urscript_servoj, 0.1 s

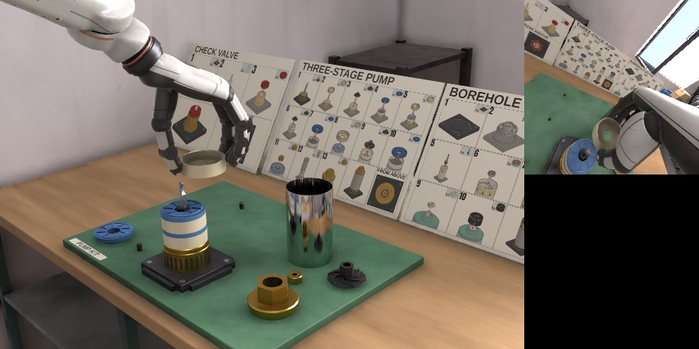R joints -18 -4 117 -49 45 48, 594 107 227, 5 -1 -100, 95 -30 5, 70, tips 21 21 177, 29 113 178, 5 112 178, -18 107 173, -39 109 155. Torso joints 484. Base. Camera -61 -712 594, 65 67 -36, 71 -71 -4
servoj([-0.3209, -0.0632, 2.0458, -0.8481, 0.7770, 0.8390])
rq_move(124)
set_thumb([0.021, 0.021, 0.177])
set_index([0.029, 0.113, 0.178])
set_middle([0.005, 0.112, 0.178])
set_ring([-0.018, 0.107, 0.173])
set_little([-0.039, 0.109, 0.155])
set_torso([0.484])
set_base([0.000, 0.000, 0.0000])

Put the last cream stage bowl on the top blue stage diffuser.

servoj([-0.3773, -0.0921, 2.0831, -0.8447, 0.8080, 0.8576])
rq_move(152)
set_thumb([0.022, 0.038, 0.174])
set_index([0.030, 0.102, 0.177])
set_middle([0.006, 0.106, 0.177])
set_little([-0.039, 0.110, 0.155])
